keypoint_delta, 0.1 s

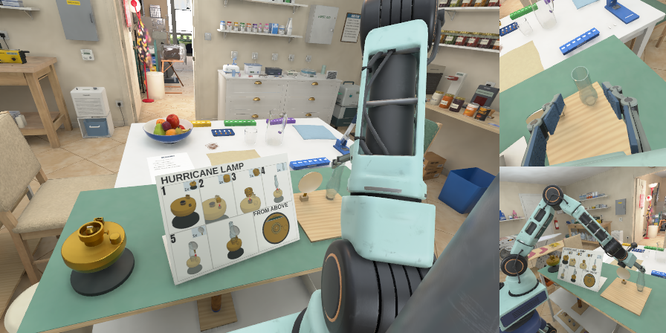R 392 430 781, -2 71 71, 100 0 3, 75. Base. Camera 635, 4 51 86, 100 -8 0

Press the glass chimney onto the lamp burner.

R501511508
